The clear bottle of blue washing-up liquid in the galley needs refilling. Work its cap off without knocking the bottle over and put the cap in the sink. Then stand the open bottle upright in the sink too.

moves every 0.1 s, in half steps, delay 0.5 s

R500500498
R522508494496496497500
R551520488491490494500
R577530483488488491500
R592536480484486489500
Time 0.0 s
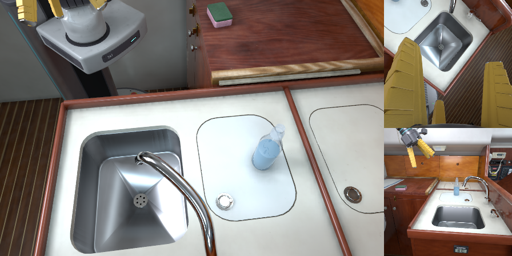C558 R446572357518586452455464419101e412526448

R600538480484486487500
R604538481488486487500
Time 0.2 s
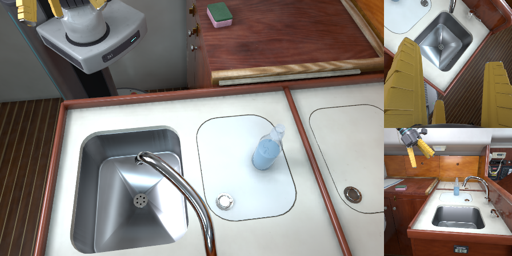C558 R447572356519585451455464419101e412526448

R604538483492486488500
R604538483494488489500
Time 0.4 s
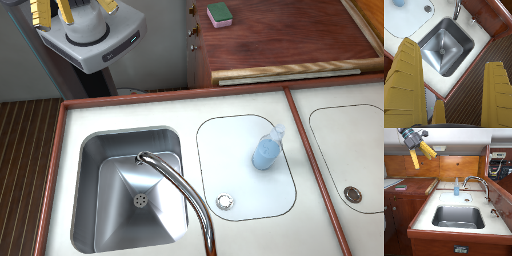C558 R453575355523583449457461418101e412526447

R604538483498490489500
R604538483500490492500
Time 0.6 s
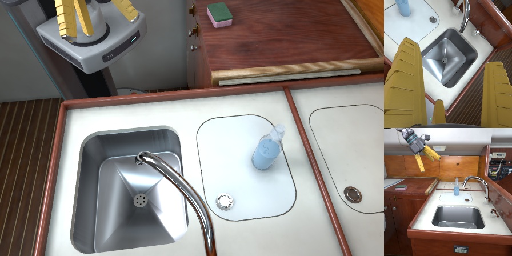C558 R466580352531578445460458418101e414527443

R604538483503490495500
R601538484505490497500
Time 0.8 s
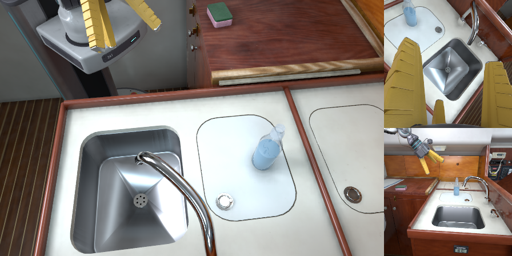C558 R474583351536575445462457418101e416527441

R601540484506492499500
R599540484508494500500
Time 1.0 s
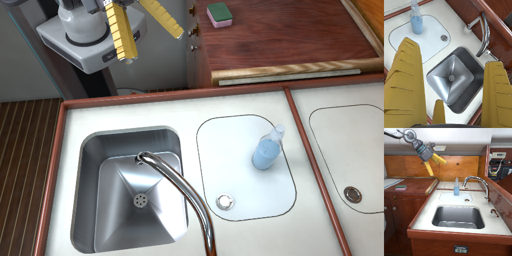C558 R485587349541573445464458417101e420528436

R600538482510494500500
R599538484510496502500
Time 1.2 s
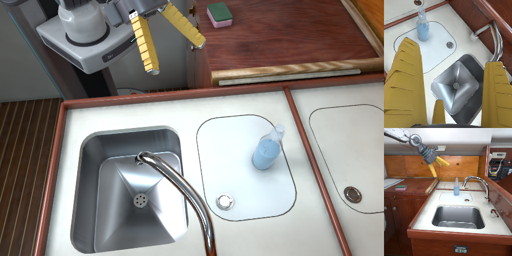C558 R498592347545573448466459415101e429531427

R593536484510496502500
R582532486507496504500
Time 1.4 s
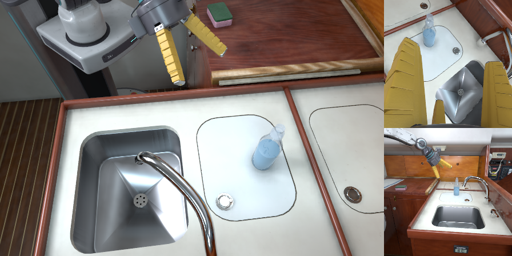C558 R506596345546573450469461414101e433532424

R555522491506498501500
R523508497
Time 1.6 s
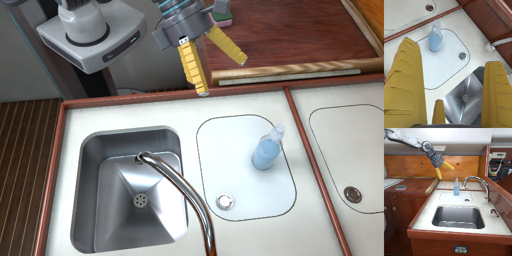C558 R520601343547576455471465411101e445540416

hold
hold
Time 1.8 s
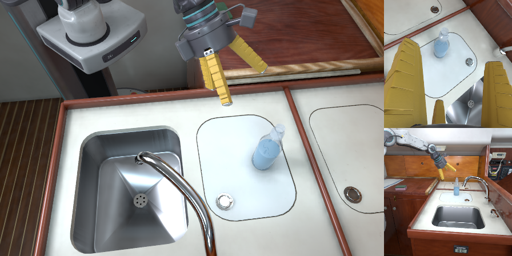C558 R530605341546578458473468409101e453547411

hold
hold
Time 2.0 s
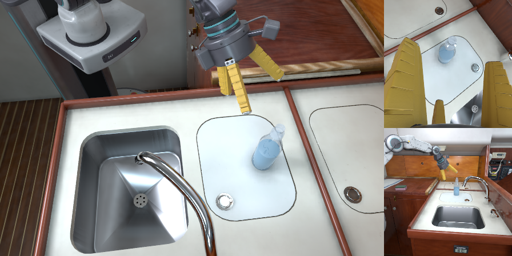C558 R536608341545580461474470408101e456551409

hold
hold
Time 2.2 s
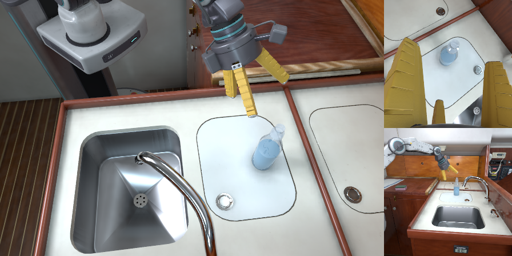C558 R537608340545580461474470408101e459554407

hold
R510516484498500500485
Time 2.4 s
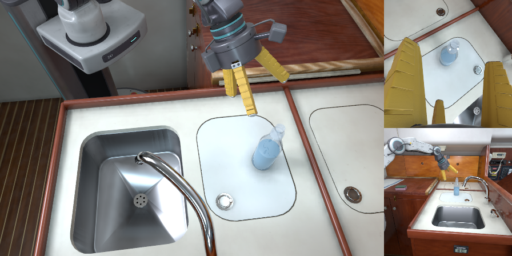C558 R537608340546580461474470408101e459553407

R521534470496500497470
R528546463497502495500
R528544465497502495460
R525542468496500497460
R524540470496500497460
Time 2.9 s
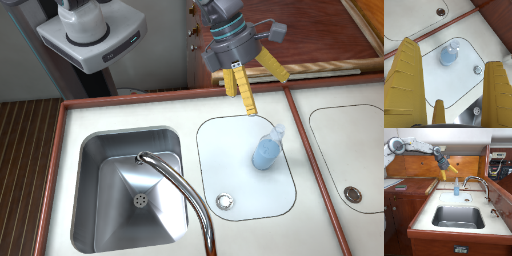C558 R537608340546580461474470408101e459553407

R521538476498500498460
R519532479
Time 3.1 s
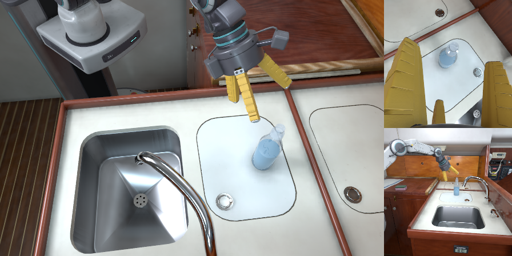C558 R540611337546579460474469409101e461557405

R511518488
hold
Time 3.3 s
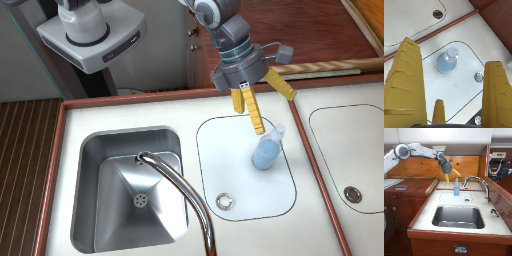C558 R543616334547578459472469409098e464562402

hold
R498498500500500500460
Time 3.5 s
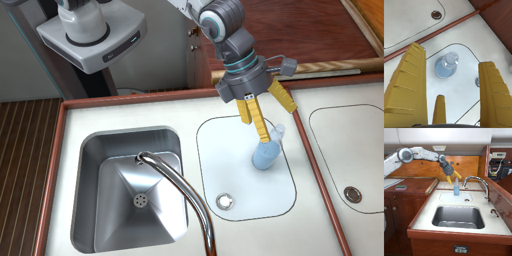C558 R546622330548577458472468409080e468570399

R498500500500500500460
R498500500500500500460
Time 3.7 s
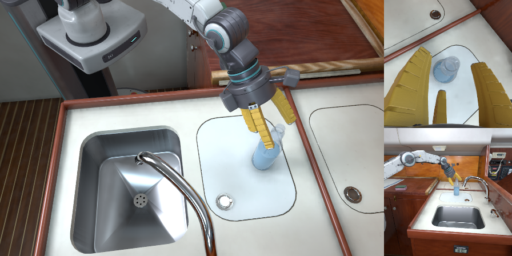C558 R548625328548577458472468409068e469573398

R498498500500500500460
R498498500500500500465
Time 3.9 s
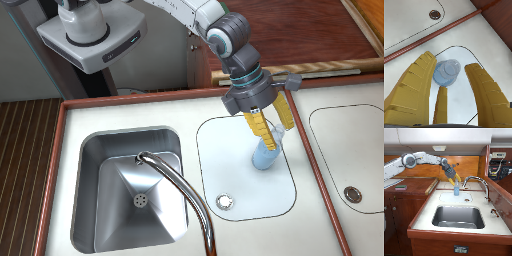C558 R549626328548577458472468410053e469574397

hold
R498498500
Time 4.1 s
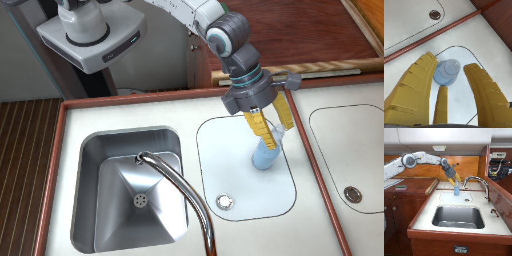C558 R549625328548577458472468410049e469574397

R498488500
R498476500
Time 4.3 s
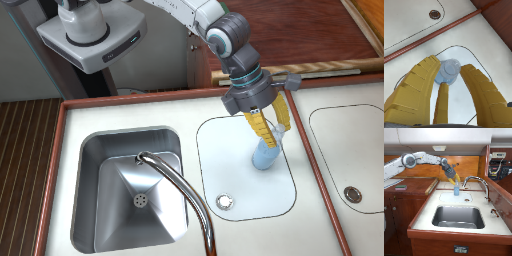C558 R549626328548577458472468410034e469575397

R500466498
R498466500
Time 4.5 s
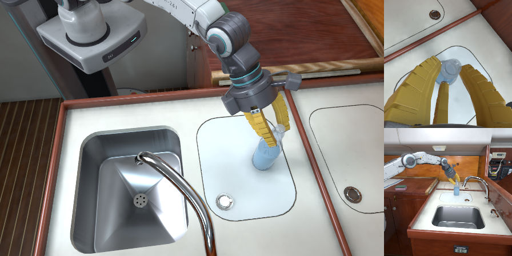C558 R549625328548577458472468409032e469574397

R498478500
hold
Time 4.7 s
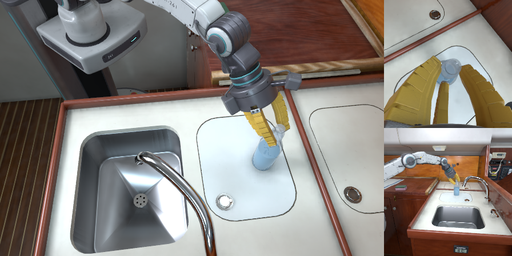C558 R549625328548577458472468409032e469574397

hold
hold
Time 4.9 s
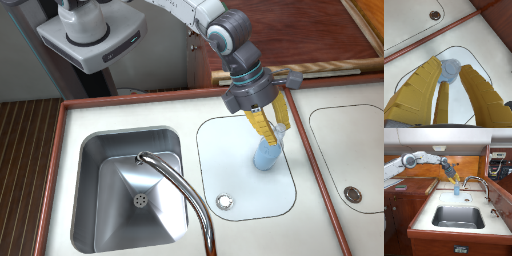C558 R549623328548577458472468409031e469574397

hold
R481494514
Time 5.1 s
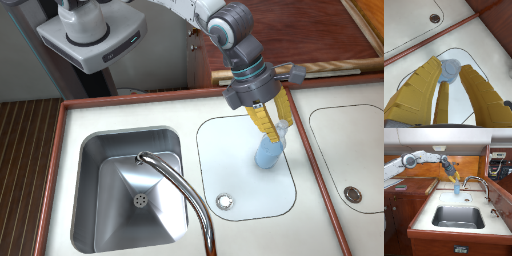C558 R549620328548577458472468409031e469575397

R463490531
R448484542
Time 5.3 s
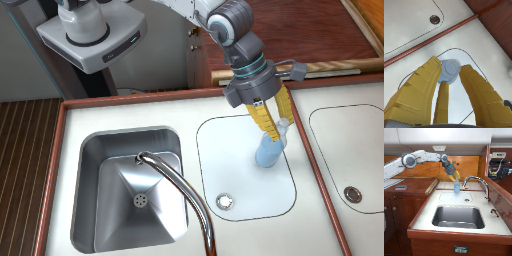C558 R549619328548577458472468409031e469575397

R439488549500502500500
R432488553
R429490559
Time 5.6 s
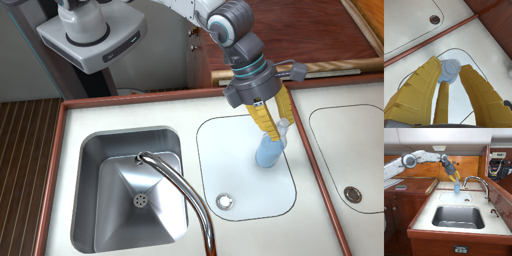C558 R548619328548577458472468409031e468571398

R428494561
R429506559502502500500
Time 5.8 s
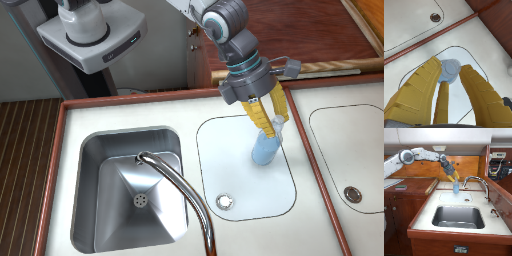C558 R545618331548577458472468410031e466566400

R439518549
R466534528
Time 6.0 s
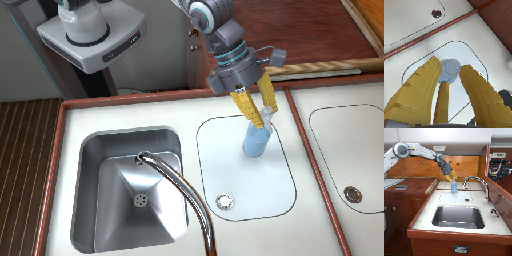C558 R539617336548576457472468410031e460557405

R488544508
R500538500
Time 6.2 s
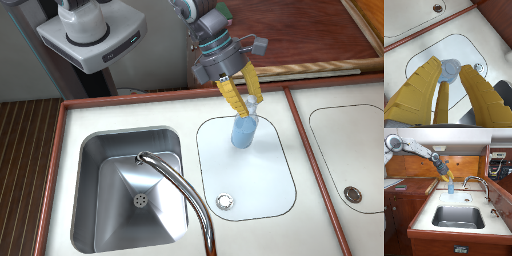C558 R531616342549576457471467410031e454548410

R500524500
hold
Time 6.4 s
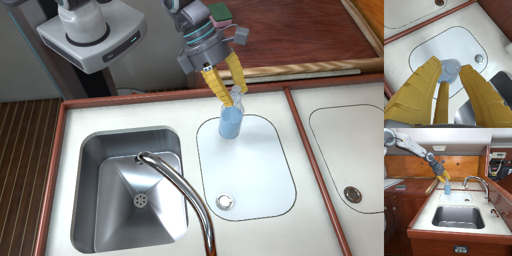C558 R524616348549576457471468410031e449542415

R498504500500500500531
hold
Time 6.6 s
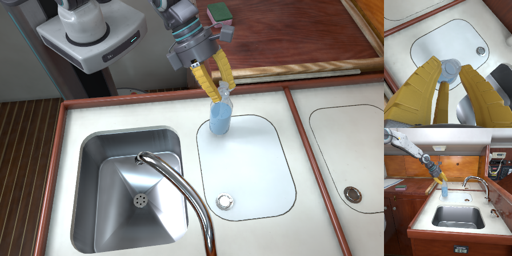C558 R519619352548576457470468410031e447540417

hold
hold
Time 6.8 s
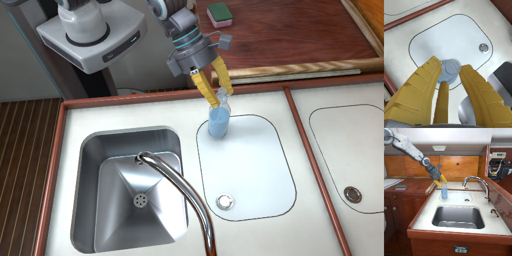C558 R519624352548577457470468410031e448542415

hold
hold
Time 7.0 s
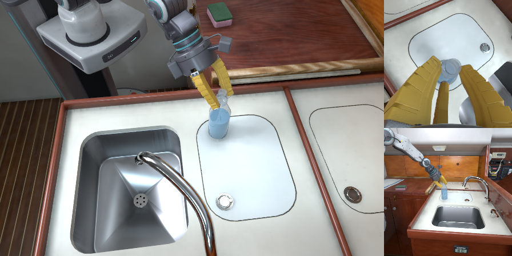C558 R519625352548577457470468410032e448542415

hold
hold
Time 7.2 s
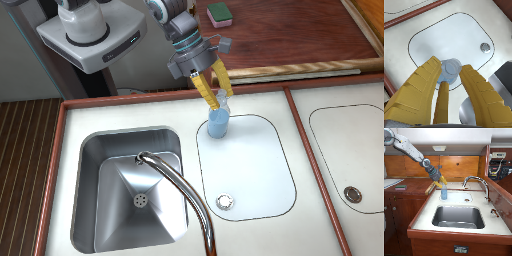C558 R519626352548577457471468410031e449542415

hold
hold
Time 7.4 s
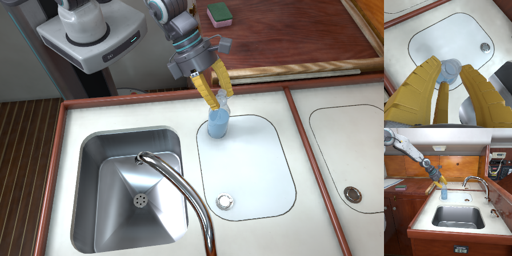C558 R519626352548577457471468410036e449542415

hold
hold
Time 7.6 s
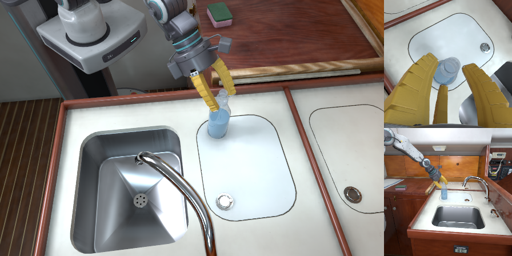C558 R519625352548576457470468410052e448542415

R500498498498490510500
R502496498498480522503
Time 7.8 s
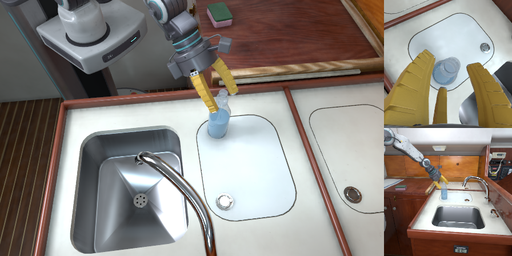C558 R519625352548576457470468410061e448542415

R503494496499476526500
R503494496499474524500
R502494498499474524500
R502496498501474525500
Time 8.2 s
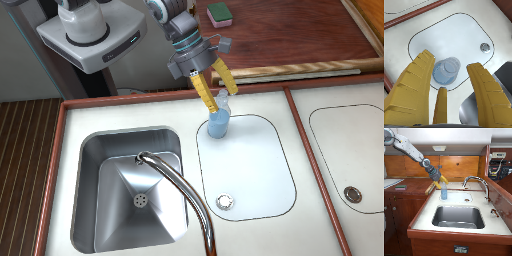C558 R519625352548576457470468410061e448542415

R503498496501474523500
R501498496501472523500
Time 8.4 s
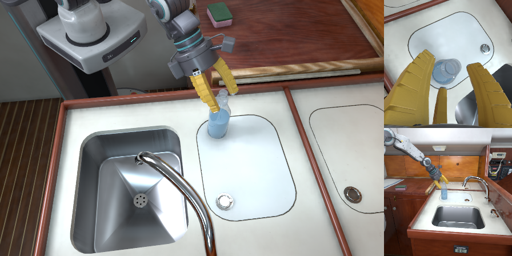C558 R520625352544581461483465408062e450543414

R500500498502472521500
R500502498502472521497
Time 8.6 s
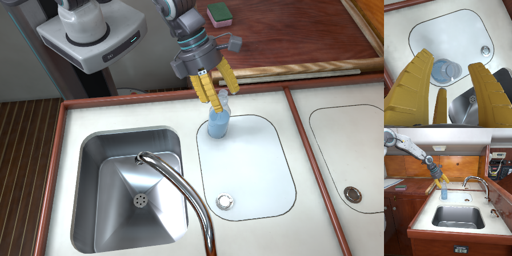C558 R520624352541583463492463407065e450544413

R500502498504472519500
R500504498504472519500
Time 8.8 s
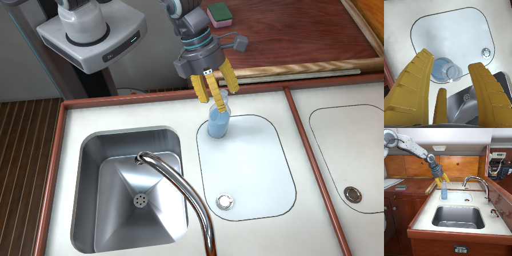C558 R520624352537587467505463407065e452546412

R500506498504470519500
R500508498507470518490
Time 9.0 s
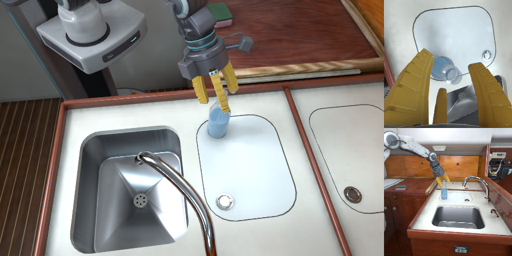C558 R521624351531591472521465409065e455549410

R500508498507470518500
R500508498507470518493
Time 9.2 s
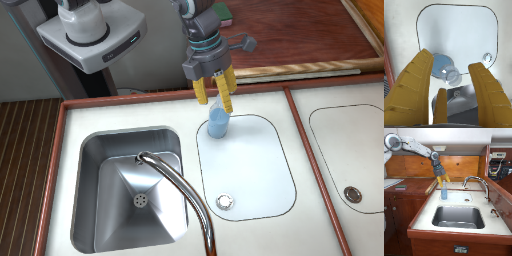C558 R521624351528593475530467411065e456550409

R500508498507470516500
R500508500507472514500
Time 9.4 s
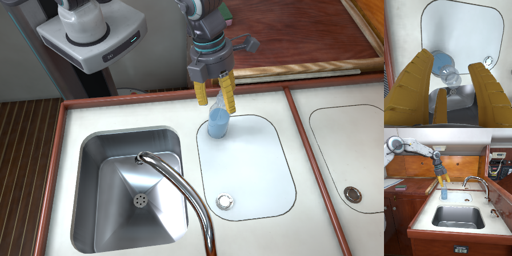C558 R521624351523595479542471414065e458553407

R498506500506484509500
R498502500
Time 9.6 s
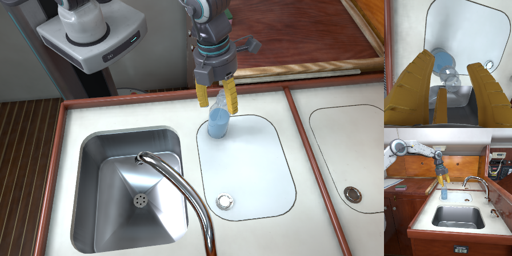C558 R521625351518597484553476419059e460557404

R498500500500500500500
R498498500500500500460
